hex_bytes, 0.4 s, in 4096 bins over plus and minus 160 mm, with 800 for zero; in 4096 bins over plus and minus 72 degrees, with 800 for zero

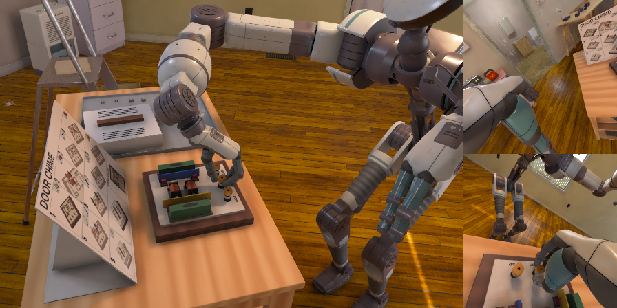R 2 668 843, -1 100 2, 98 1 -18, 13, tips 22 41 152, 34 75 154, 9 75 154. L 324 439 493, 0 100 0, 72 0 70, 119, tips 22 14 152, 30 -130 154, 6 -130 154. Base. Camera 732, 3 57 82, 100 -5 0

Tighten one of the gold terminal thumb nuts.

806812804806802C88FFF7F88297E57FE7F47FF7FA7E77FD800800800800800800000800800800800800800800800800800800800
